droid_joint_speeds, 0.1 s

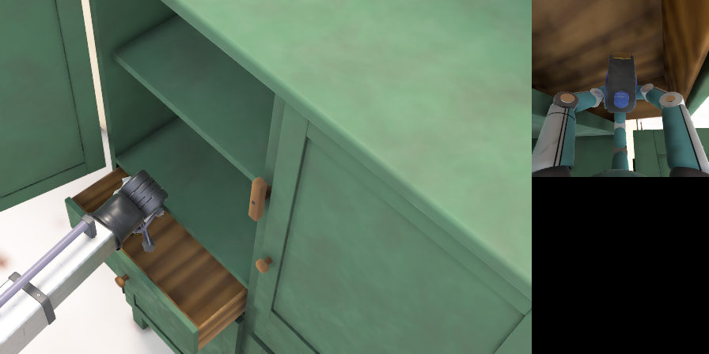R joints 75 139 139 25 -75 -121, 353 -727 822, 47 -14 -87, 67 70 25, 29, tips 0 -24 145, 21 11 145, -18 10 145. Torso joints 557. Camera -446 -317 2176, 42 -41 -81, -62 -78 8

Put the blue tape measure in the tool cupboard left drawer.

[0.00, -0.001, -0.001, 0.00, 0.00, 0.00, 0.90, 0.000, 0.000, 0.000, 0.000, 0.000, 0.000, 0.000, 0.000, 0.000, -0.100]
